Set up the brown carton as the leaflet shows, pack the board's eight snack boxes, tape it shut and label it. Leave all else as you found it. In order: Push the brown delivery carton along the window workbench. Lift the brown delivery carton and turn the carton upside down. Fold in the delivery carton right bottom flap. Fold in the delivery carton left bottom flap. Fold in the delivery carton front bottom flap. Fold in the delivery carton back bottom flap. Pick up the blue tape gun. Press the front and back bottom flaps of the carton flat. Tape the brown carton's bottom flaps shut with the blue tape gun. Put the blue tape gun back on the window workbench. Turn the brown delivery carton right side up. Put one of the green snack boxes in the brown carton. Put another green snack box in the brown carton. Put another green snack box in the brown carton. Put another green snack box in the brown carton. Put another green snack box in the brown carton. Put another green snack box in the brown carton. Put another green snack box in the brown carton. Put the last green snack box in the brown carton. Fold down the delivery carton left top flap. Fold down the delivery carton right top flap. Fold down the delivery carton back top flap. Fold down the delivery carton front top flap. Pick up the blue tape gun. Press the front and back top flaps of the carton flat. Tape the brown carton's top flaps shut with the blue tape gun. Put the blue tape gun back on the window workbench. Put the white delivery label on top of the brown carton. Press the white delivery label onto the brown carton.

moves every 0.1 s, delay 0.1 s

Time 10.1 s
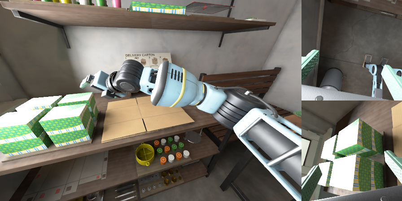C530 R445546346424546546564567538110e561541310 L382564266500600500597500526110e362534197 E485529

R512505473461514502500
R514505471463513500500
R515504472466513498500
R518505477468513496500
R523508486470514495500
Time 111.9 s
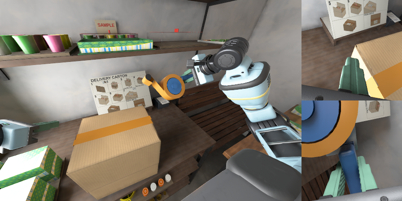C535 R542550368466564569471423557022e607573311 L416571314519557580597500476000e399606232 E475534

hold
Le495498497
Le482491489
Le472484482
Le469480480
Le470478480
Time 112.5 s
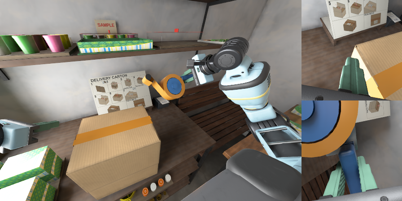C535 R542550368466564569471423557022e607573311 L416571314519557580597500477000e392603228 E475534

Le471476481
Le474474481
Le476473482
Le478471484
Le481471485
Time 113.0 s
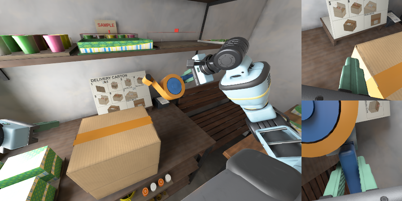C535 R542550368466564569471423557022e607573311 L416570314519557580597501477000e378589219 E475534

Le484471486
Le486471487
Le487472488
Le492480493
hold
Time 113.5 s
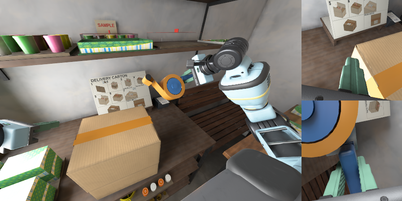C535 R542550368466564569471423557022e607573311 L416571314519557580597500477000e369574211 E475534

hold
hold
R503510500494504504500 L502504498494505489540
R505521500489509507500e506503495 L503506497489510477540
R505527500486511507500e510500493 L502506497488512472540
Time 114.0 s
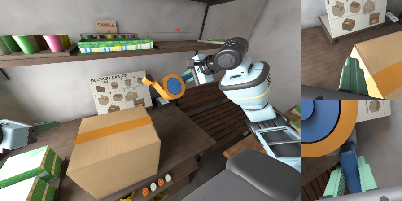C535 R542552368466566568474425560022e607574311 L416571313525558577596494474003e368572210 E475534

R504526500486511506500e506501495 L502504496488512472540
R503526499487511506500e500506497 L503503495487512472530
R502526498487511507500e498509498 L503503495487512472500
R501526498487512506500e501505498 L502503496487512472500
R499526497487512506500e503500498 L501502496487512472500
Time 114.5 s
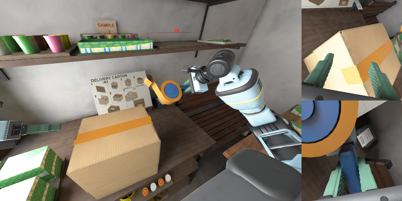C535 R544567368472577557496440580022e609576309 L417574311568550554572441463062e370577212 E475534

R497525496488512505500e500503499 L501501496486511472500
R496525495488513505500e495507500 L500502496485509473500
R495525495488513505500e495505501 L500503498481507476500
R493525494488513504500e497501501 L499505500477504479500
R493524494489514504500e495503502 L500507502473500483500
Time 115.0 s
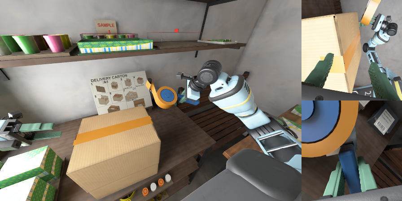C535 R543581366477587544521460589022e608578308 L417575310594519529526406477062e376585220 E475534

R492522494489514504500e494503503 L499507504470498487500
R491523492489514503500e495501504 L499509505469497491500
R490521493490514502500e495498504 L499508505469497492500
R490522493490514502500e494499504 L499509505469496492500
R489521492490514502500e491503504 L499508505469496492500
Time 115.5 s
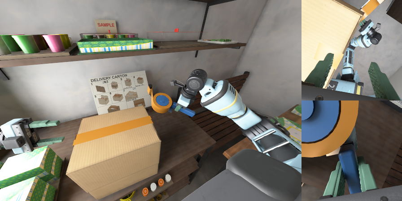C535 R538595363485594531547479586022e605579310 L417579312596511524503405531062e377584223 E475534

R489522492491515501500e490504504 L499509505469496492500
R489521492491515501500e491501505 L499508506469497492500
R489521492491515501500e492500505 L500509505468497492500
R489521492491515500500e491501505 L501510505468496492500
R489520493492515499500e488503505 L501509505469496492500e504503504
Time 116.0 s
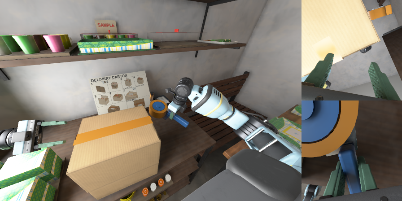C535 R533607359492598516569494572022e600580313 L417584315596511524487439578062e377582226 E475534

R489521492492515499500e488504504 L501510505469496492500e505505506
R488521492493515499500e488502504 L502511505469497492500
R489521493494515498500e487504504 L502510504469497492500e504502505
R491524494495512498500 L502510504469496492500e504505504
R494525496496508499500 L502510504470496492500
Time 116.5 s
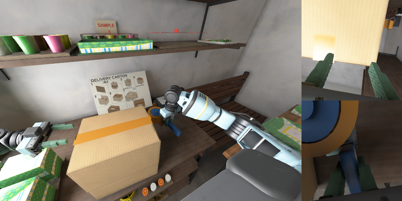C535 R527619355499600502587500549022e592582316 L417589317596511524476495597062e379583229 E475534

R497515498 L502505503481498495500
hold
R500499500
hold
R500499500502500501500
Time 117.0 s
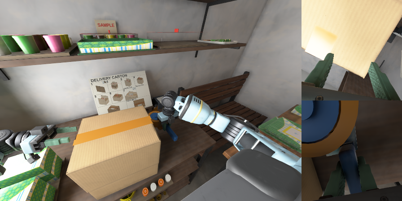C535 R525627354500600498590501543022e590585316 L418592319596511525473525593062e380584230 E475534

hold
L499500499
hold
hold
hold
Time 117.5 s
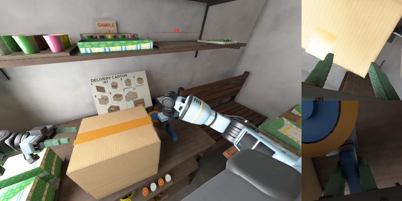C535 R525627354500600499590500543022e590585315 L418592318596511525473524593062e380584229 E475534

R499511500501501500500 L500504502487498497500e503503502
R499524500 L501509504474497493500e505505504
R500531499 L503511505469497491500e504503506
R500527500 L503510504471497492500e503500505
R500516499 L501505502481498496500
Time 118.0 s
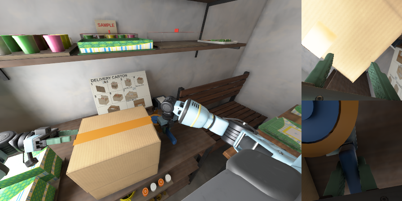C535 R525635354501600498591500542022e590588314 L418595320596511525474553580062e381585231 E475534

L500502501493499499500
L500500500
hold
hold
hold
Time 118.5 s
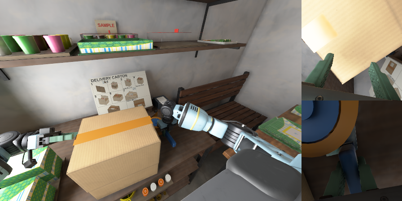C535 R525640354501600499591500542022e590590313 L419597321596511525474567570062e382585232 E475534

R499498501
R498498501
hold
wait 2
R500513500
R500526499
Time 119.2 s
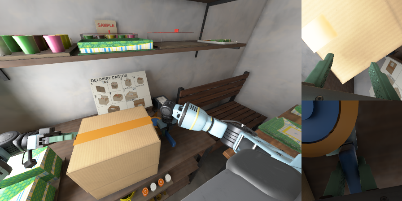C535 R525640354501600499591500542022e590590313 L419597320596511525474567570062e382585232 E475534

R501526499
R500515500
R499506500
hold
hold
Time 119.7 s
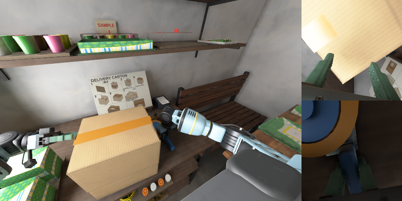C535 R525650354500600500591500542022e589593311 L418596321596511525474567570062e382585232 E475534

hold
R500502500499500499540
R500502500499500499540
R500502500500500499540
R500500500500500500530
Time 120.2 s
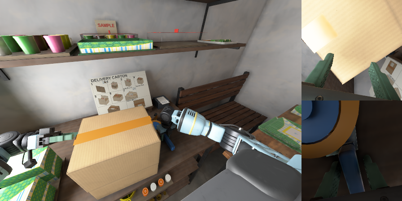C535 R525650354501600499591500542047e589594311 L419597321596511525474567570062e382585232 E475534

hold
hold
hold
hold
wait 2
R500477500
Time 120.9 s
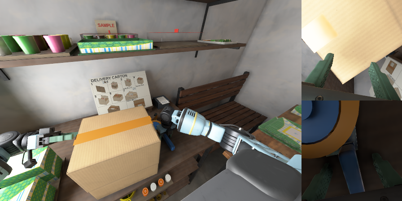C535 R525650354500600499591500542070e589594311 L419597321596511525474567570062e382585232 E475534

R500455500498502500500
R498451500492508500500
R497463497485515499500e488482515
R496476496480520499500e487478516
R496484497478523499500e488477515
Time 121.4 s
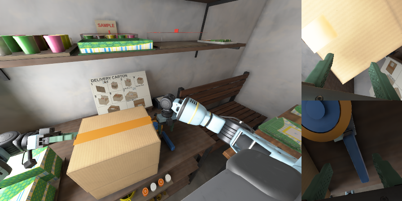C535 R524631353500599484596505527070e587587316 L419597320596511525474567570062e382585232 E475534

R495487497477524499500e487481512
R495487497477524499500e488485510 L500501500
R494487497477524500500e487495505 L501504500
R494487497477523500500 L502508501
R494487498477523499500 L503510501
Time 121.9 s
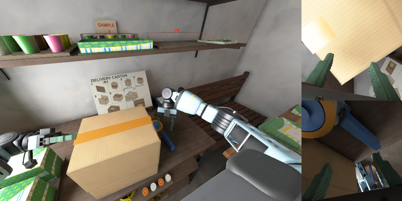C535 R521624351485583447598505480070e580579322 L419598321596511525474567570062e382585232 E475534

R493487499477524499500 L503513501
R492487499477524499500 L503513501
R493486499477523500500 L503512501
R493486501478523500500 L502507501
R493486501478523499500
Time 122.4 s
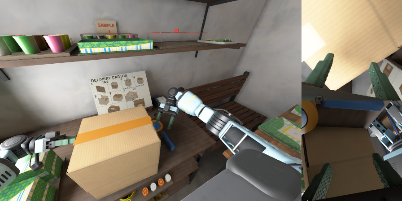C535 R517617351458556429580487442070e576581322 L420604321596511525474567570062e384588233 E475534

R492486502477524499500
R492487503477524499500 L500500500
R493486504477524500500
R493486504477524500500
R493487505477524499500e529511485
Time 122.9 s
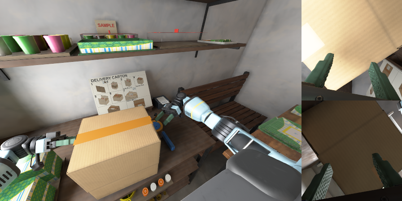C535 R513609352427527437549456425070e582587317 L420604321596511525474567570062e384588233 E475534

R489487504478522500500
R475491496483517500500
R463494489490511500500
R471497491495505500500
hold
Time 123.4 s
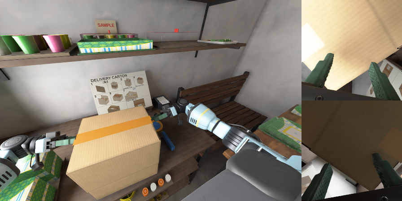C535 R501604351411511456526433430070e592593310 L420604321596511525474567570062e384588233 E475534

hold
hold
hold
hold
R500501500
hold
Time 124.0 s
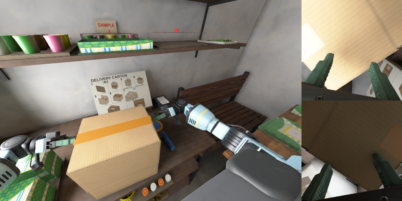C535 R500604351411511456526433430070e591594310 L420604321596511525474567570062e384588233 E475534

hold
hold
R491501496500500500492 L507500502
R484501493 L513500503
R483500493 L513500503
R488500495 L510500503
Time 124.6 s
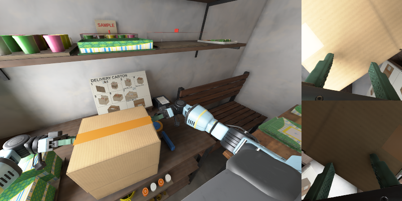C535 R497604349411511456526433430062e590595310 L423604322596511525474567570062e385588233 E475534

R494500497 L506500502
hold
hold
R494500497 L506500502
R494499496 L507499503
R494491496502499501500 L508491503502500501500
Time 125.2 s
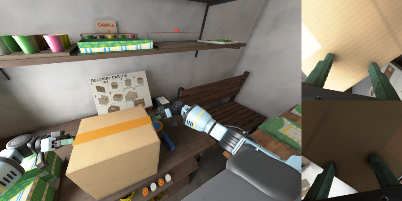C535 R495604349411511457525433430062e589595310 L424604322596511525474567570062e385589234 E475534

R494480496505499502500 L508480502504500502500
R493470496508499503500 L508471501508500503500
R493467495511499505500 L508468500511500504500
R495468490515499506500 L509468496515500506500e489490490
R497471485517499507500 L511471491517500507500
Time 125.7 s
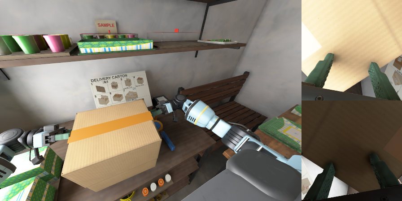C535 R495592348410512458529445422062e592592311 L425592322596512527471555578062e382586231 E475534

R498476480518499507500e514494496 L513476485518500507500
R499481478518498507500 L514482483518499507500
R499485478518498507500 L514485483518499507500
R499489478518498507500 L513490483518499507500
R499493478518498508500 L513493483518499507500
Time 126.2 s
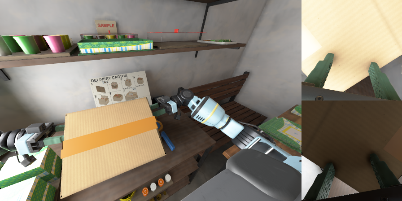C535 R497582340409515462534478409062e600590308 L427581313594514532465522591062e376584221 E475534

R499496477518498508500 L513496483518499507500
R499498477518498507500 L513498483518499507500
R499499478518498507500 L513500483519499507500
R499503478518498508500 L513503483518498507500
R499506477518498508500 L513505483518498507500
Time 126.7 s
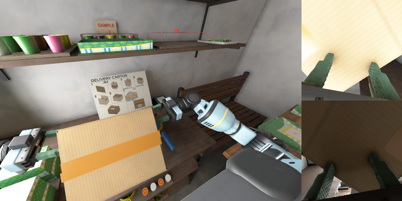C535 R500580331407515467536515408062e607592302 L430580303591515538464485592062e373587208 E475534

R499507477518498507500 L513506483518499507500
R499508477518498507500 L513507484519499507500
R499509477518497507500 L513508484519498507500
R499510477518497507500 L513508483518498507500e501504476
R499510476518497508500 L513509483518498507500
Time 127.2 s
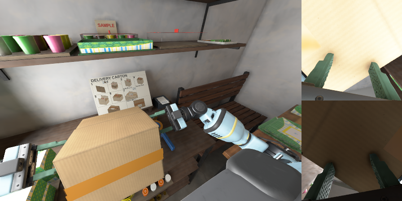C535 R503584322405513470532549419062e613596293 L434584293589513544467451581062e374590195 E475534

R500511476518497508500 L513510484519498507500
R499511476518497507500 L513510484519498507500
R499511477518497507500 L512509484518498507500
R499510476518497507500 L512507484518499507500
R499509476518498507500 L513506484519499506500
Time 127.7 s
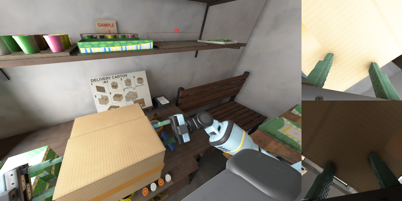C535 R505589313404509472524577441062e616602282 L437589282586511549476423559063e376592181 E475534

R499509477518498507500 L513506483519499506500
R499508477519497507500 L513505483519498506500
R499508477519497507500 L513505484519498507500
R499508477518497507500 L513505484518499507500
R499509477518497507500 L512505484518499506500e517512480
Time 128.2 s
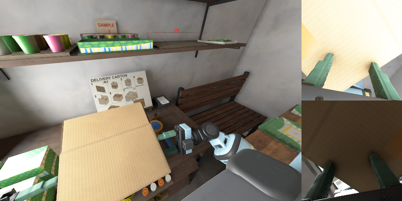C535 R508592303404503474512595470062e617608269 L440593272585507553489405530063e381595168 E475534

R499510479519498507500 L512506485519499506500e520514481
R497513485519499507500 L510510492519499506500
R495517491519499506500 L508514499519500506500
R494520495519499506500 L507516502519500506500
R494520496519499507500 L508516502519500507500
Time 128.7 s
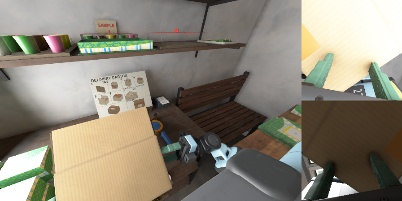C535 R510599298404498473497600503063e613615257 L441600267584501555503400497063e390602160 E475534

R494520495519499506500 L508516502519500507500
R494521495519499506500 L507517502519501506500
R493525496519499506500 L507521502519501506500
R493528497519500506500 L508524502519501507500
R494530496519500507500 L508526502519501507500
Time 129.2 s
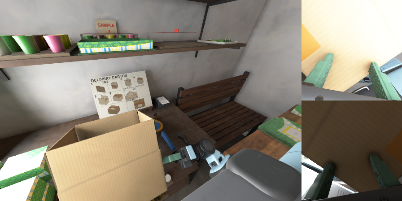C535 R510610298405493471482592535062e605621250 L441611267584496554518408465063e402613160 E475534

R494529496517500506500 L508525502518501506500
R493518496511501503500 L508515502512501503500
R493507497
hold
L509498501
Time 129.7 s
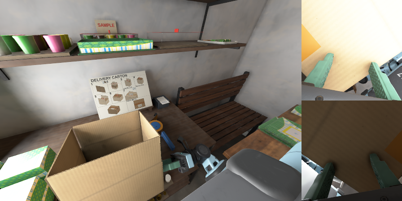C535 R510619297405490469475581552062e600624247 L441619267584493553526418448063e410619163 E475534

R494504497502501499500 L509501501502501499500
R494517497508501502500 L508514501509501502500
R493530497514501505500 L508527502515501505500
R493533497514501505500 L508531502515501505500e515512513
R493530497510501503500 L508527503510501504500
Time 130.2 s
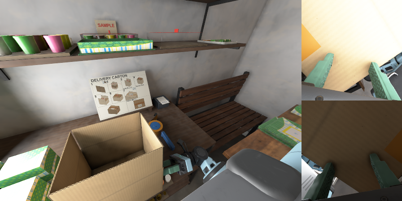C535 R510626298406488468470572563063e597626247 L441627267585490552530428437062e414621164 E475534

R493519497505501501500 L508515503505501502500
R493509497 L508505502
hold
hold
R498504498 L504502501
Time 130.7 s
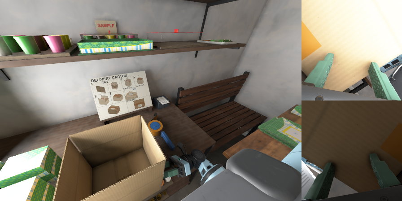C535 R510632298406488468468567567062e594627247 L441633267586489551532434432062e416623167 E475534

R503504501 L499503499
R508502503501500499500 L494502497
R511500505 L489500495
R507500503 L492500496
hold
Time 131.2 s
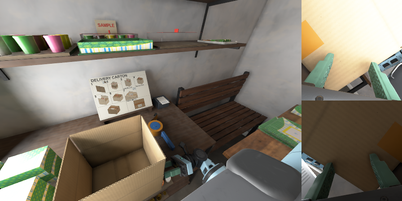C535 R513633299406489468469567568062e595627247 L439633265586489550531433432062e415623166 E475534

L499500500
hold
E502500
E516507
E544518
E579533
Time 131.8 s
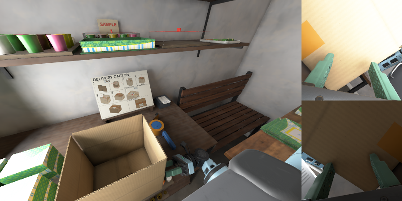C536 R515633299405489471471567569062e596626244 L440633267587489548529433431062e413622169 E477535

E610545
E631554
E637556
E629553
E608544
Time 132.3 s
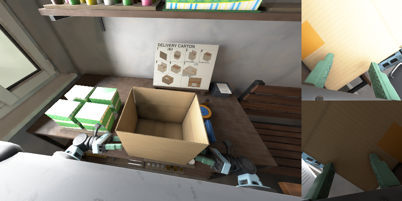C550 R553627280406489531516567573062e588621189 L473628297599489489484433427062e395617232 E512550

E574531
hold
hold
hold
hold
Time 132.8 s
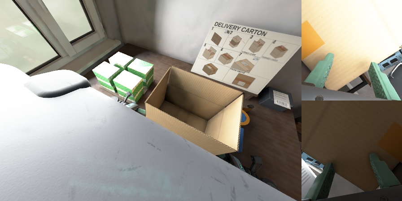C558 R566625262420489560538567564062e570618165 L496625304590489458462433436062e401614268 E531557

hold
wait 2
R502481496499500500540 L498478497500501500540
R504462492498501498540 L495457495502501502540
R509460495494505494540 L493451495508504507540
R513470501489510490527 L491455498514507511533
